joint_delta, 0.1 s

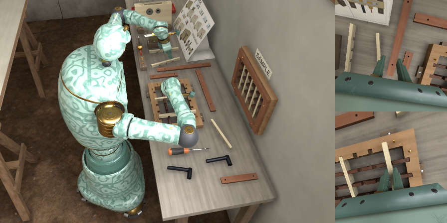R joints 96 25 -91 123 -149 112 61, 432 -56 56, 29 1 -96, 0 -100 -1, 11. L joints 96 77 -81 127 -137 105 16, 450 354 104, 28 7 -96, 0 -100 -8, 30. Torso joints 258. Base. Camera 178 -981 1196, 12 63 -76, 98 -18 1

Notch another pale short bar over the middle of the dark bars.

R500500500500500500500489 L487567507456519451416500 B500500500
